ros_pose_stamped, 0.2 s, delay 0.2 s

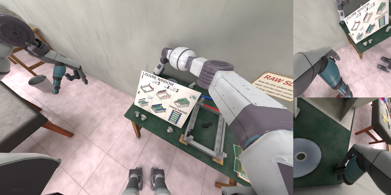R 898 -129 50, 50 -15 -85, -49 76 -42, 19, tips 21 31 153, 23 85 155, 9 54 93. L 445 371 365, -37 20 -91, -80 43 42, 85, tips 22 14 152, 22 -130 153, 9 -54 93. Base. Head 0 54. Camera 114 0 729, 58 0 -81, 0 -100 0
right_pose: {position: {x: 0.8984, y: -0.1293, z: 0.0502}, orientation: {x: -0.307, y: 0.912, z: -0.156, w: 0.221}}
right_gripper: {position: 0.0188}
right_thumb: {thumb_x: 0.0213, thumb_y: 0.0305, thumb_z: 0.1530}
right_index: {index_x: 0.0231, index_y: 0.0852, index_z: 0.1546}
right_middle: {middle_x: 0.0089, middle_y: 0.0544, middle_z: 0.0930}
left_pose: {position: {x: 0.4449, y: 0.3709, z: 0.3654}, orientation: {x: 0.499, y: -0.840, z: -0.185, w: 0.109}}
left_gripper: {position: 0.0853}
left_thumb: {thumb_x: 0.0216, thumb_y: 0.0137, thumb_z: 0.1518}
left_index: {index_x: 0.0216, index_y: -0.1297, index_z: 0.1527}
left_middle: {middle_x: 0.0086, middle_y: -0.0545, middle_z: 0.0932}
base: {forward: 0.0000, left: 0.0000, turn_left: 0.000}
head: {pan: 0.002, tilt: 0.951}

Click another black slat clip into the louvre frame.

right_pose: {position: {x: 0.8974, y: -0.1292, z: 0.0482}, orientation: {x: -0.307, y: 0.912, z: -0.157, w: 0.221}}
right_thumb: {thumb_x: 0.0215, thumb_y: 0.0305, thumb_z: 0.1530}
right_index: {index_x: 0.0234, index_y: 0.0847, index_z: 0.1551}
right_middle: {middle_x: 0.0089, middle_y: 0.0544, middle_z: 0.0931}
left_pose: {position: {x: 0.4454, y: 0.3711, z: 0.3650}, orientation: {x: 0.499, y: -0.839, z: -0.185, w: 0.110}}
left_thumb: {thumb_x: 0.0215, thumb_y: 0.0137, thumb_z: 0.1518}
left_index: {index_x: 0.0213, index_y: -0.1295, index_z: 0.1524}
left_middle: {middle_x: 0.0083, middle_y: -0.0545, middle_z: 0.0934}
